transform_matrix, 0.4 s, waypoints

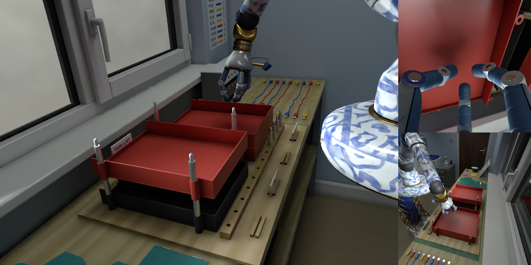R 526 -192 173, 11 30 -95, 44 84 32, 24, tips 0 -20 146, 18 10 147, -17 10 146. Base. Camera 185 745 519, 41 -81 -42, -90 -42 -8
matrix: -0.889 0.443 0.112 0.526 0.455 0.837 0.304 -0.192 0.041 0.322 -0.946 0.173; gripper: 0.024; thumb: 0.000 -0.020 0.146; index: 0.018 0.010 0.147; middle: -0.017 0.010 0.146
base: 0.000 0.000 0.000

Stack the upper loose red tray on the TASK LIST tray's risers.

matrix: -1.000 -0.002 -0.002 0.555 -0.003 0.930 0.369 -0.273 0.001 0.369 -0.930 0.135; index: 0.018 0.010 0.146
base: 0.001 -0.001 0.000
